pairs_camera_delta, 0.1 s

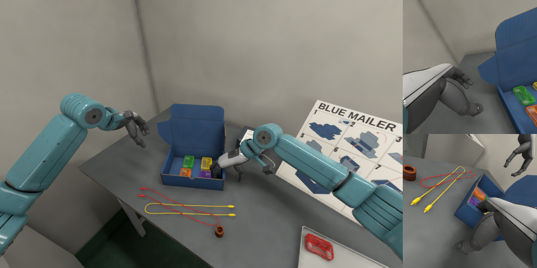R 97 161 587, 6 79 61, -98 -7 18, 73, tips 15 3 124, 21 91 125, 4 90 125. L -204 13 574, 34 71 62, 11 62 -77, 53, tips 15 -13 124, 21 -81 125, 4 -81 125. Base. Head 0 38. Camera 1311, 0 -78 -62

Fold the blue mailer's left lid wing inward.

R: position x=+1 y=+2 z=+1 rotation rx=-0.1 ry=+0.3 rz=-0.4 grip=+1 thumb thumb_x=+0 thumb_y=+0 thumb_z=+0 index index_x=+0 index_y=+0 index_z=+0 middle middle_x=+0 middle_y=+1 middle_z=+0 | L: position x=+8 y=-10 z=+12 rotation rx=+0.0 ry=-4.7 rz=-6.9 grip=+1 thumb thumb_x=+0 thumb_y=+0 thumb_z=+0 index index_x=+0 index_y=+0 index_z=+0 middle middle_x=+0 middle_y=+1 middle_z=+0 | base forward=+0 left=+0 turn_left=+0.0
